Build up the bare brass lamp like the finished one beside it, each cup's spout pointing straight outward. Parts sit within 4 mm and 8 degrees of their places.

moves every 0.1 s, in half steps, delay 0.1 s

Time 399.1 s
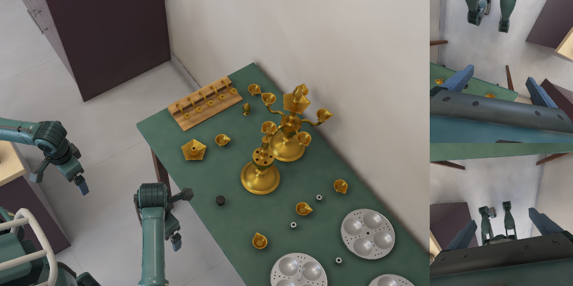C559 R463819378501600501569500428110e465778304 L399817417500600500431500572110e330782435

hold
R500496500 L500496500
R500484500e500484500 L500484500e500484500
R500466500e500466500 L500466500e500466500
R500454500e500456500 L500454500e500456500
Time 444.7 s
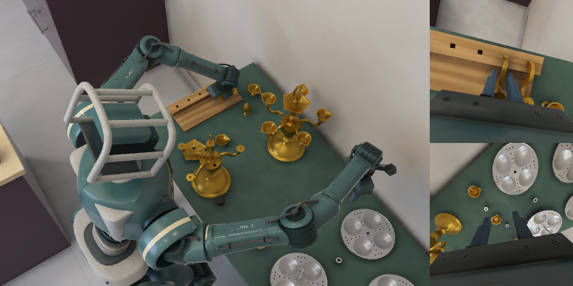C559 R602855425500600500522500402046e549794371 L499902552477591534583500556020e445819532

hold
L500498500500500500500
hold
L500500500
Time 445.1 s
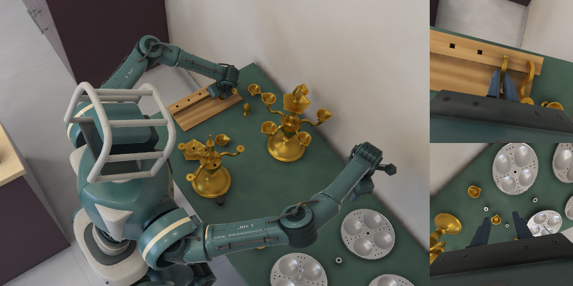C559 R602855425500600500522500402046e549794371 L499902552478591534583499556007e444819533

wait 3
L500480500
L500458498500498500500
L497444488500482500500e500470502
L494442472500462500500e508468495
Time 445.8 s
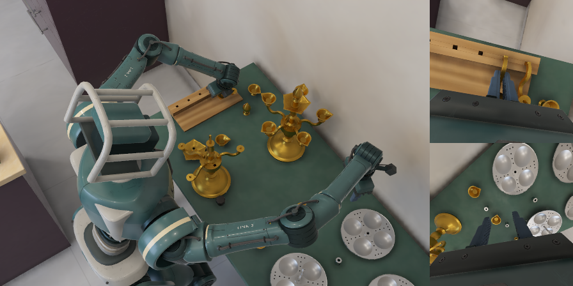C559 R602855425500600500522500402046e549794371 L499897551477591534582499558007e443815533

L490446447498438500500
L486450423498420500500
L486452407498410500500
L488456401498408500500e504490498
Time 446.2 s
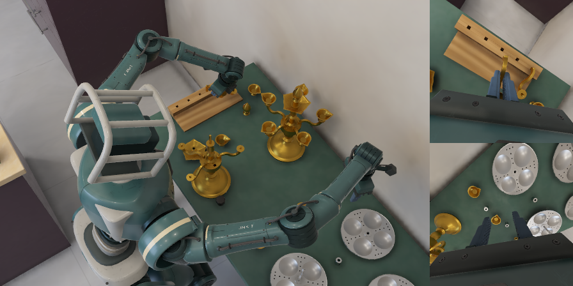C559 R602855425500600500522500402046e549794371 L497885538465592519545499589007e445812532

L489456399498408500500e498486500
L491456396498406500500e492482503
L493456396498406500500
L495454396498408498500
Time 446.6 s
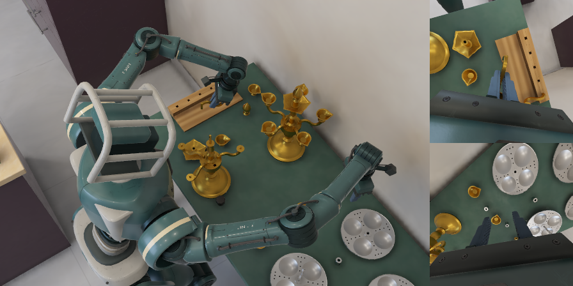C559 R602856425500600500522500402046e549794371 L495876517461592492478499598007e444808533

L497454398498408498500
L502454402498408500500e469482511
L504458405498410500500e471478508
L505462413498416498500e470474506
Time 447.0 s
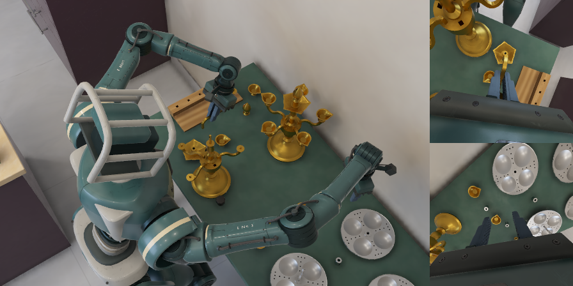C559 R602855425500600500522500402046e549794371 L494866496475592471422499563007e438805535

L504470429498426498500
L503478444500438500500
L505486459500452500500
L504492474500464498500
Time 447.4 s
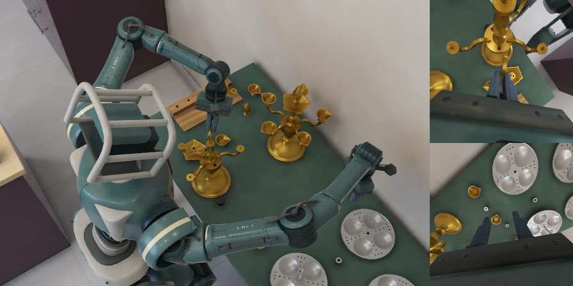C559 R602855425500600500522500402046e549794371 L495860481493593463401499517007e433800536

L501498488498480500500
hold
L502500500
hold
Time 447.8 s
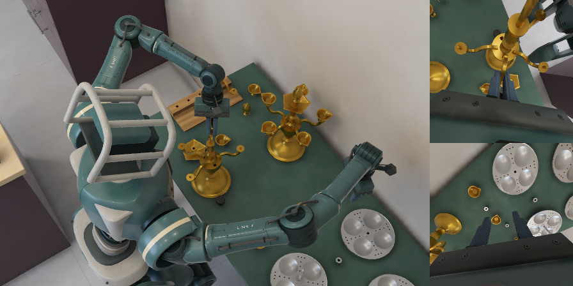C559 R602855425500600500522500402046e549794371 L495860479498592461400500505007e432800536

hold
L500506496502500500500
L497514490
L497518490
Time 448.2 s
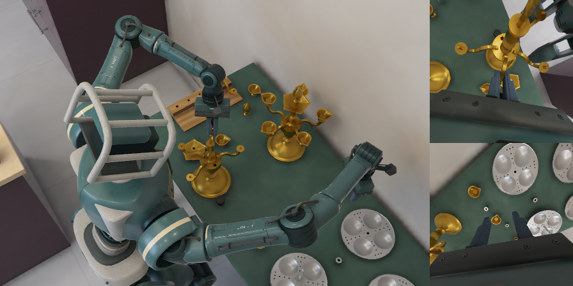C559 R602855425500600500522500402046e549794371 L496860479498592462400500505007e433800536

L497516492
L500514496
L500512498
L500510500
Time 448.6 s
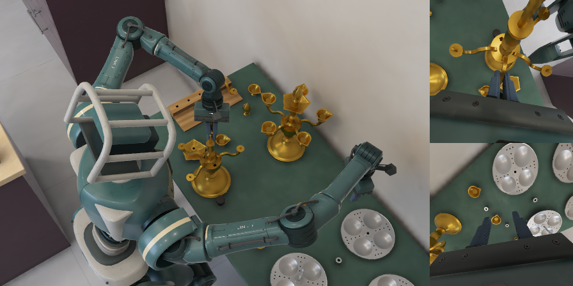C559 R602855425500600500522500402046e549794371 L495864477498593462400500505007e434802536

L500508500
L500508500
L500508500
hold
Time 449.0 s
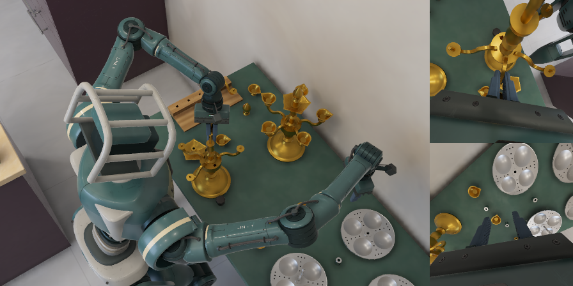C559 R602855425500600500522500402046e549794371 L495866477498593462400500505007e434803536

hold
hold
L500506500
L500514500
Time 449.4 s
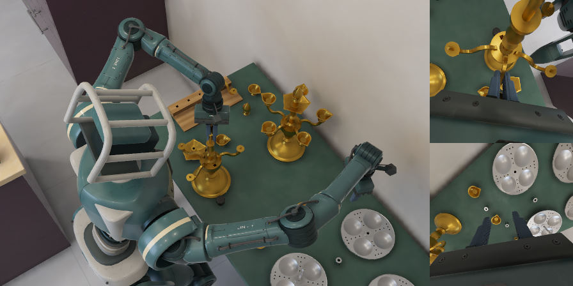C559 R602855425500600500522500402046e549794371 L495867477498593462400500505007e434803536

L500516500
L500514500e502500500
L500510500e504494498
L502506500502500500513e502498500
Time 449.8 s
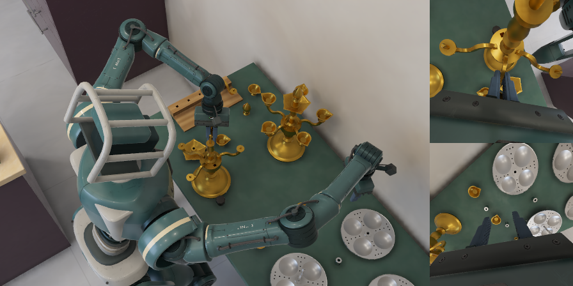C559 R602855425500600500522500402046e549794371 L495870477498593462400499505007e435804536

L500504500e502504500
Le500500500
hold
hold
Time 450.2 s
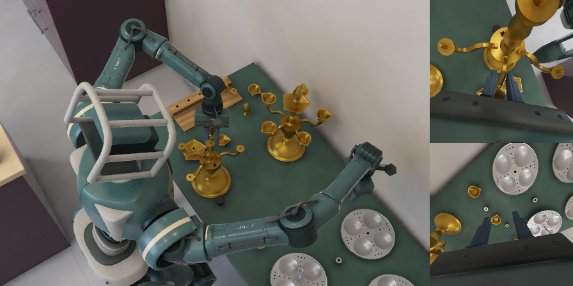C559 R602856425500600500522500402046e549794371 L495871477498593463400499505020e435804536

hold
L500478502
L500454502500502500500
L501432506500514500500
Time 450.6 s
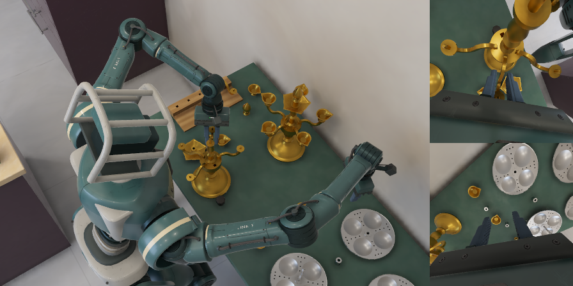C559 R602855425500600500522500402046e549794371 L495866477498593463400500505020e434802536

L502426518498530500510
L506450550498556500500
L511482581500578500500e527504492
L513512601500588500500e539514489
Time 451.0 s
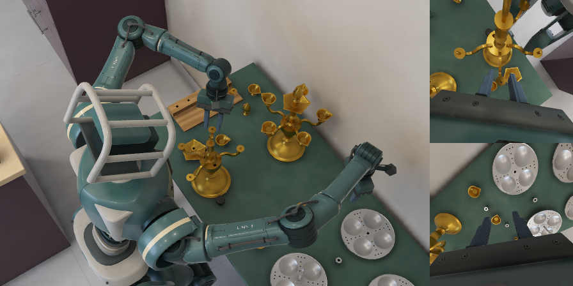C559 R602855425500600500522500402046e549794371 L496855485487593465406500535030e435800535

L515530611500590500500e539522489
L516544617500590502500e541528487
L518552619500588502500e545522482
L518556617502588502500
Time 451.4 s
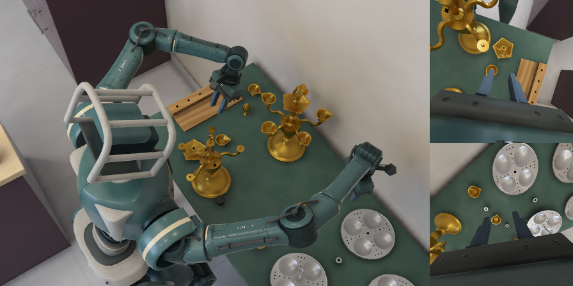C559 R602856425500600500522500402046e549794371 L500863511466592481454501589030e445805532

L520558619502588500500
L520564619502590500500
L522566619504592500500
L526564616504594502500e525520484
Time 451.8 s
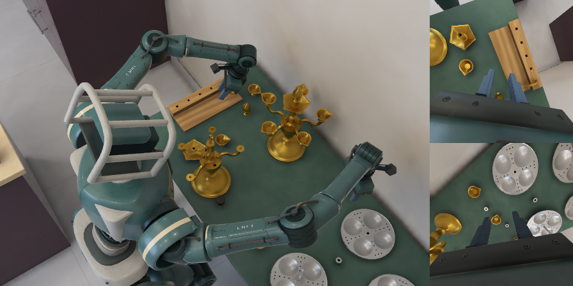C559 R602855425500600500522500402046e549794371 L503874533461592502509501600030e451810529

L527560610504592502500
L524550592504584500500
L520542571504574500500
L514532547502558500500
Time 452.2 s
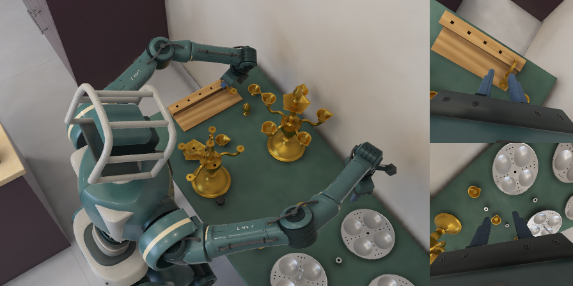C559 R602855425500600500522500402046e549795371 L508885554469592526566501575030e455815527

L510526527502542500500
L505514514502522498500
hold
hold
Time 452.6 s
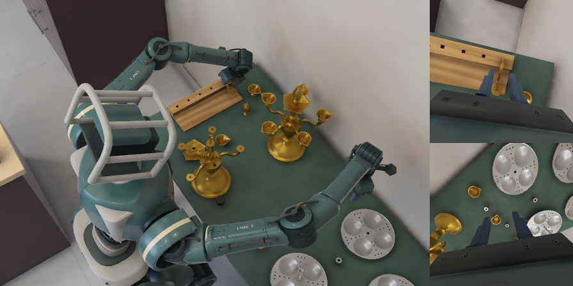C559 R602855425500600500522500402046e549795371 L510890559477591534583500556030e453817528

hold
L502518500
L500536500500500498490
L500548498
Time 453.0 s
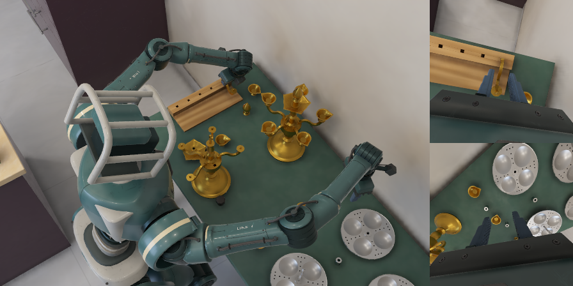C559 R602855425500600500522500402046e549795371 L510892559477591534583500556030e453817528

L500548500500500498500
L502540498
L500528500
L500514500
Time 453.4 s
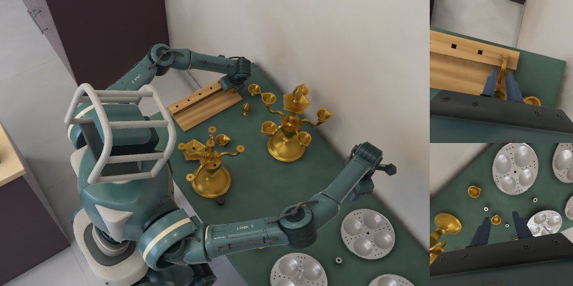C559 R602856425500600500522500402046e549795371 L510901559478592533583499556020e454823527

L500504500
hold
L500500500500500500480
hold
hold
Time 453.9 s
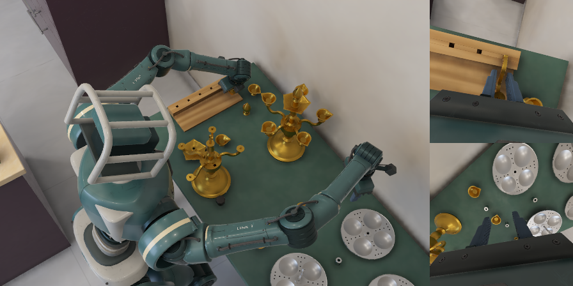C559 R602855425500600500522500402046e549795371 L510902559479592534583499556016e454824527

hold
hold
hold
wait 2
L500478500
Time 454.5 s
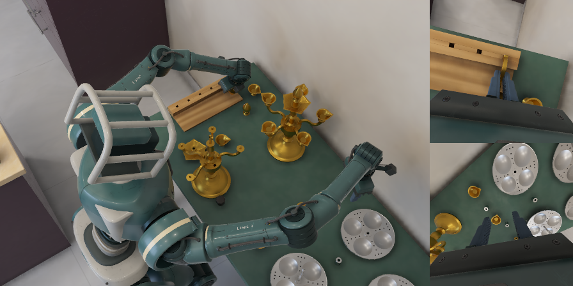C559 R602855425500600500522500402046e549795371 L510902559479592534583499556007e454824527

L500452498
L499424492e485452513
L498410480e483444511
L502404452e485442507
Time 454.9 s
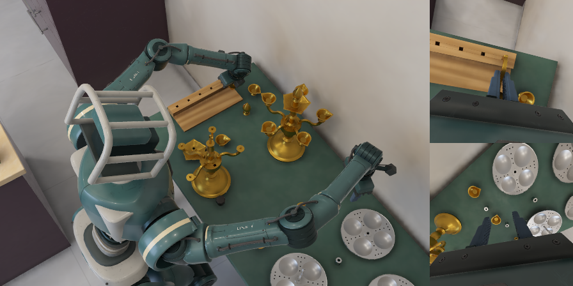C559 R602856425500600500522500402046e549795371 L510891558479592534583498556007e452819529

L506406425e492444501
L510416403e499454494
L513428393e511462487
L516438384e524464478
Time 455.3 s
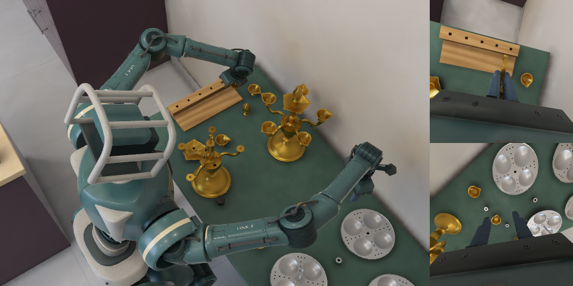C559 R602856425500600500522500402046e549795371 L512872541479592534583498556007e450807529

L518446382498500500500e534468471
L520454378e541474464
L520460376e547476458
L518464374
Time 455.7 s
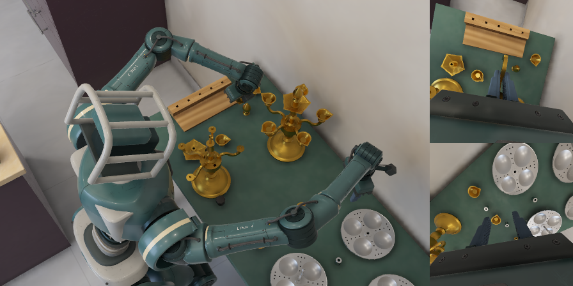C559 R602855425500600500522500402046e549795371 L516859512479592534583498556007e459799521

L516470374498500502500e552480445
L511476373e547468438
L507478371498502500500e545468434
L497484370e541480436
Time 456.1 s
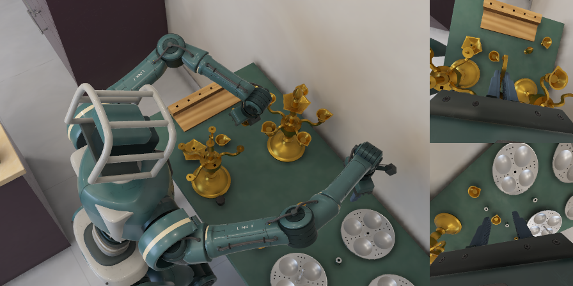C559 R602856425500600500522500402046e549795371 L519854488479592533583499556007e467795512

L487492371e537478433
L476502378498500500500e529472433
L462508387e521480444
L452518408e517496462
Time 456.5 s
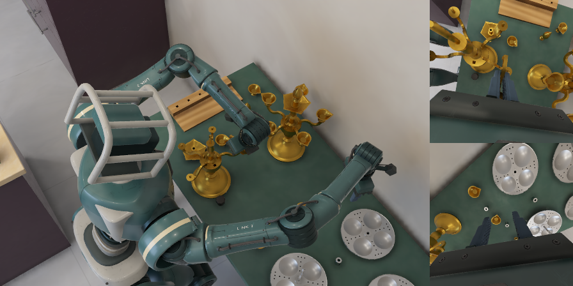C559 R602856425500600500522500402046e549795371 L514853458479592533584499555007e476788494

L448526430498500500500e512504477
L454530456e507508491
L466530477e504510500
L481520492e502506502
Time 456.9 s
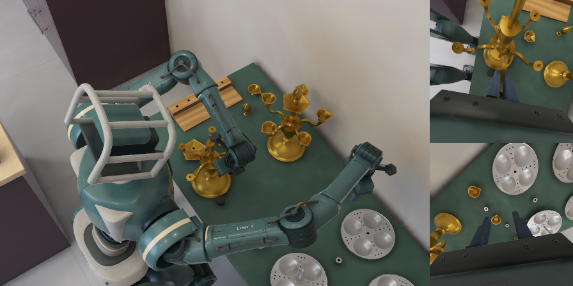C559 R602855425500600500522500402046e549795371 L505858448480592533584499555007e478789491

hold
hold
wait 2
L500506504
L499512508
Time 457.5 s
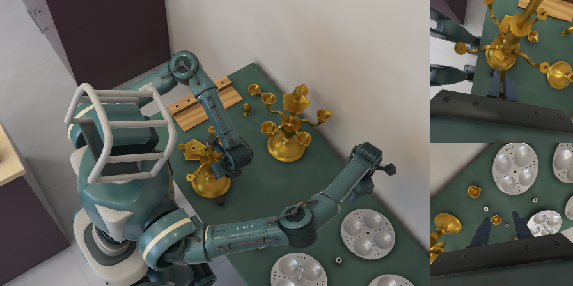C559 R602856425500600500522500402046e549795371 L504860448479592532584499555007e478790491

L499514508
L501514506
L500512504
L500512502
